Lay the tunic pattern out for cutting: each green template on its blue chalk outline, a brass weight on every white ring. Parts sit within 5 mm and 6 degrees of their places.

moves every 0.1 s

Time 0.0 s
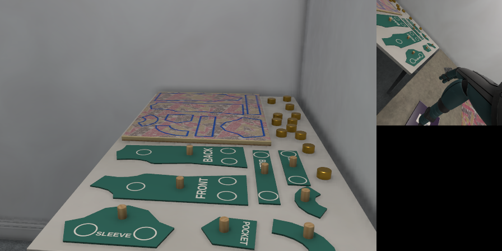C518 R399534365500600500598500482081t513490603i518589604m503590605e346457434

hold
R500497500
R500490500e500491500
R500481500e500482500
R501473500e500474500
R501472500e500472499
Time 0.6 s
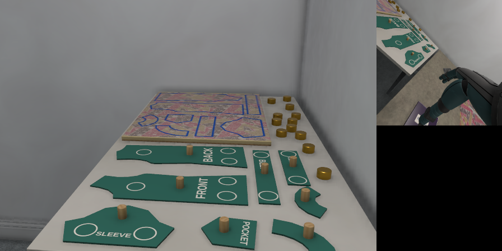C518 R398529365500600500598500482081t513490603i518589604m503590605e346453434

R501477500e500475499
hold
hold
hold
hold
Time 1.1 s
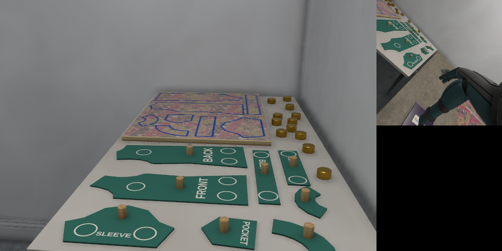C518 R399524365500600500598500482081t513490603i518589604m503590605e346446434

B501500500
B506502501
B515505502
B527508503
B537511504
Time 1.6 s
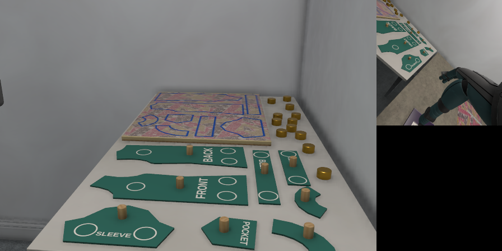C518 R407523366500600500598500482081t513490603i518589604m503590605e353446434

B546514505
B553517506
B559519507
B563520508
B566520508
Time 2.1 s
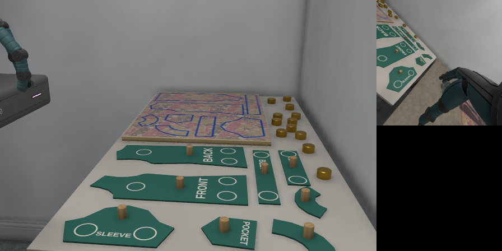C518 R437524371500600500599500485081t513490603i518589604m503590605e382446439

B566521508
B564520508
B561519507
B556517507
B550516506
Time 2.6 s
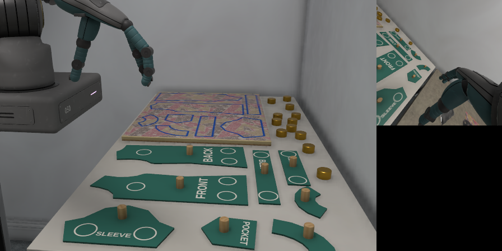C518 R474524379500600500599500487081t513490603i518589604m503590605e417446445

B541513505
B532510504
B521506503
B511503501
hold
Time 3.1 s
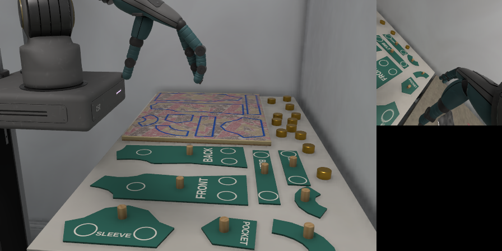C518 R490524383500600500599500489081t513490603i518589604m503590605e433446448

hold
hold
hold
R502504501500501500500t500501500i500499500m500499500
R504510501500504500500t500506501i500494501m500493500
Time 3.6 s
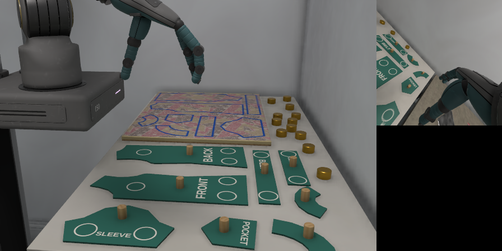C518 R490524383500600500599500488081t513490603i518588605m503589605e433446448

R511519503500509500500t500511501i500489501m500488500
R518528505500514500500t500515501i500486501m500488500
R524536508500519500500t500513500i500488500m500488500
R528543509500523500500t500511500i500489500m500488500
R529549510500525500500t500512500i500489500m500488500
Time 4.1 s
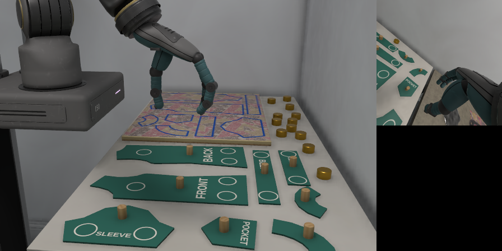C518 R498537385500600500594500466049t513509605i518569606m503570605e436447447

R530553511500526500500t500513500i500488500m500488500
R530556511499526500500t500501500i500498500m500497500
R530556511499525500500t501509498i500494499m500497499
R527555510499524500500t500501500i500496500m500498500
R524552509500521500500t500503500i500495500m500495500
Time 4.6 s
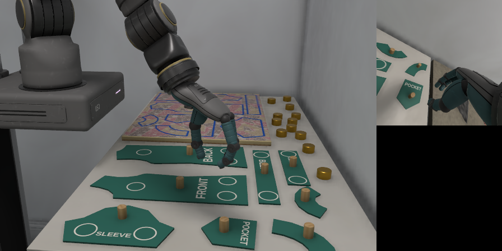C518 R509559389500600500577500437029t513519604i518559605m503562605e446454441

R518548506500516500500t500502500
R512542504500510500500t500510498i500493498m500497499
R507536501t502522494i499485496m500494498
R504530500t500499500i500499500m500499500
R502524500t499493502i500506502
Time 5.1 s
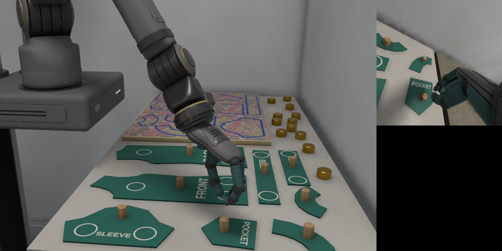C518 R513574390500600500569500428012t514529602i517551604m503556604e450465430

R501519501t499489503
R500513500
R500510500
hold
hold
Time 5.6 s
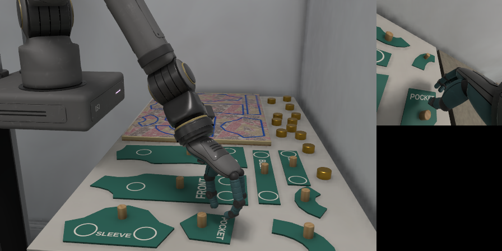C518 R513579390500600500570500428024t513521604i517557606m503557605e450469426

hold
hold
R497500502500499500500
R493500504500496500500
R484500507500491500500
R477500509500487500500
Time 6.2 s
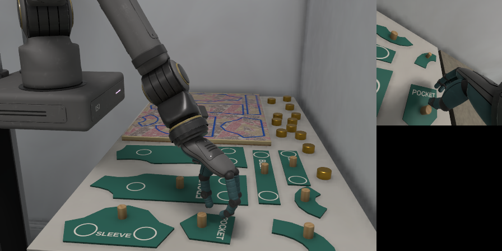C518 R510579392500600500573500432024t513521604i517557606m503558605e447469424

R477501509500487500500
R482501508500490500500
R490501505500494500500
hold
hold
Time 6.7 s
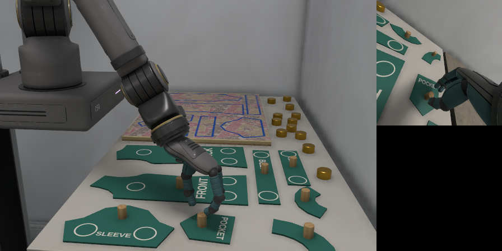C518 R505580394500600500580500440024t513521604i517557606m503558605e439469421

hold
hold
R500505500
R500510500
R500515500
R500517500t500503500i500495499m500498500
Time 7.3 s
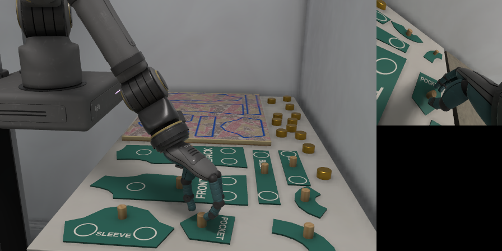C518 R504582394500600500580500441024t513521604i517557606m503558605e439471419

R500515500t500505500i500493499m500496500
R500511500t500505500i500494500m500496500
Rt500504500i500496500m500496500
Rt500504500i500495500m500496500
Rt500499500m500495500
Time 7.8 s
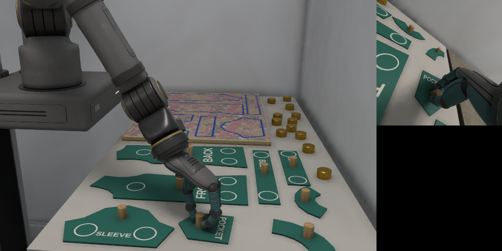C518 R504586394500600500580500440012t513526605i518550606m503552605e439474417

Rt500499500i500499500m500495500
Rm500495500
R500499500i500501500m500495500
R500492500t500505499i500496499m500500499
R500483500t501510498i500493498m500500499
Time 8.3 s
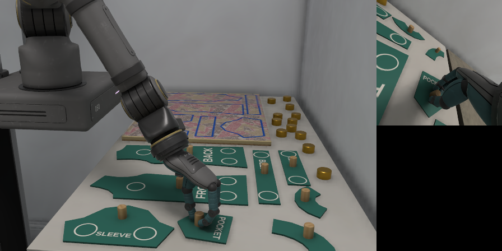C518 R504585394500600500580500440011t513525605i518549605m503548605e439474417

R501474500
R501470501t500507498i500496499m500498499
R500477501
R500486501i499495498
hold
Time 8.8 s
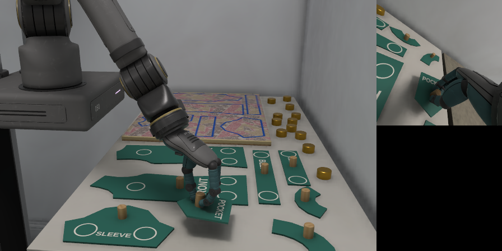C518 R504577394500600500580500440010t513526604i518549606m503549605e439466423

hold
hold
R501492504501498500500
R501485510501496500500
R503481525500492500500
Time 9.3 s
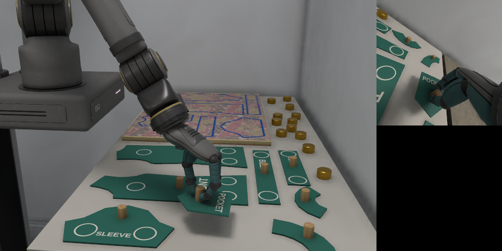C518 R505574396500600500582500442010t512526604i518548605m503548605e439464424

R504483541500487500500
R505488558500482500500e491487510
R504491567500478500500e491490508
R503493572500477500500e493492507
R502495574500476500500
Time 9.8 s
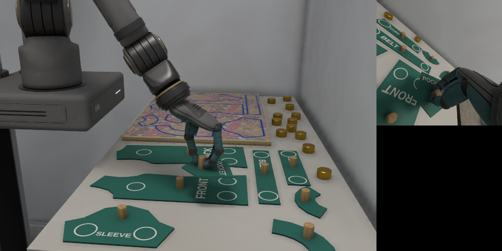C518 R506569419500600500594500465010t512526604i518548605m503548605e436459429

R501496575500476500500t501508498i500494498m500497499
R500496575501475500500t501509498
R499497575501475500500
R498497575501476501500
R496498575500476500500e514498509
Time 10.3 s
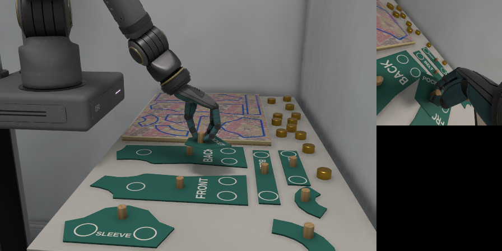C518 R506568449500600500600500498009t512527605i518548605m503548605e438457433

R495498575500476500500e517499509
R494499574501476500500t501507498
R493500574501476500500t501508498
R492500574501476500500
R490501574500475500500
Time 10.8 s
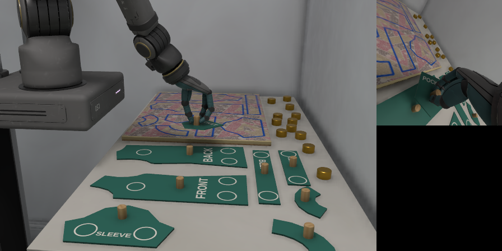C518 R504568479500600500595500530009t512526605i518548605m503548605e446456437

R488501574500475500500
R487502574500476500500e531506523
R486503573501476500500
R486503573501476501500t501507498
R484504573501476501500i499495499
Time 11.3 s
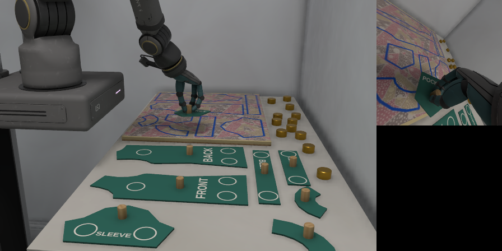C518 R499569508500600500580500560009t513526605i518548605m503548605e458458447

R483504573500476500500
R481507572500476500500
R481510568500477500500i500494498e528517539
R483516558501480500500t501508498e528524533
R486522545501484500500e528528526
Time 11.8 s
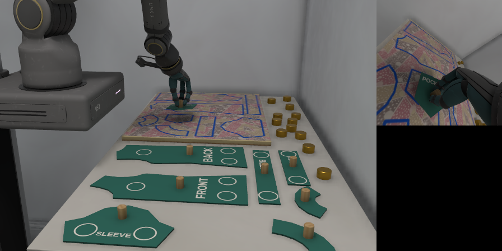C518 R492573535500600499558501581009t513526605i518548606m503548605e470463463

R491524529501490500500e524528517
R495522515e519525508
R499516505i499494498
R500510501t501506498i499495498m501498499
hold
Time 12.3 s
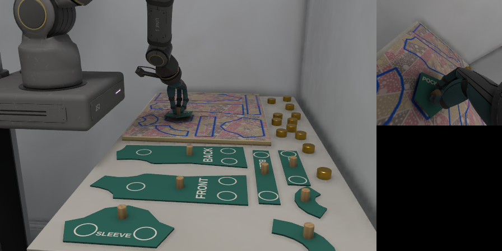C518 R491581540500600500553500585009t513526604i518548606m503548605e477472467

R500502499
Ri500496498
hold
hold
hold
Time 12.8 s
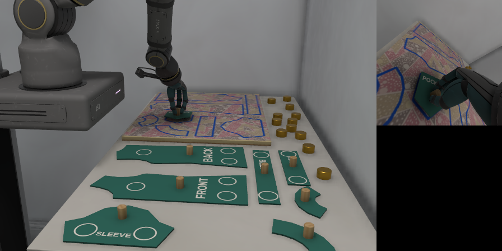C518 R490581540500600500553500585010t513526604i518548605m504548605e478473467

hold
hold
R500499499
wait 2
R502502499500499500500
R503505498
R503507498
R502507498500499500500
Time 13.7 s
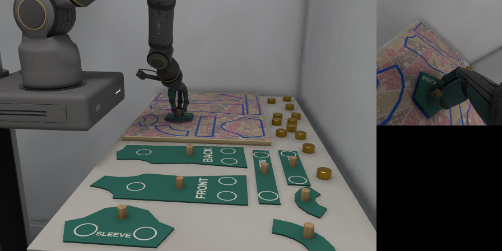C518 R491582540500600500552500585010t513526604i518548605m504548605e478474467

R501505499
Rt501505499i499497499
Rt500502500i500499500m500499500
R500499499t500499500i500501500m500501500
Rt500499500i500501500m500502500
Rt500498500i500502500m500502500
Rt500498500i500503500m500503500
Rt500495500i500507500m500507500
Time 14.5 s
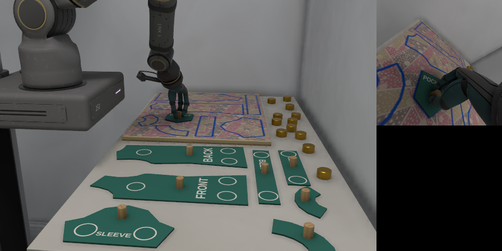C518 R491583540500600500552500586014t513523605i518550605m504550605e479475467

Rt500497500i500507500m500507500
Rt500499500
hold
R500494499
R500486499
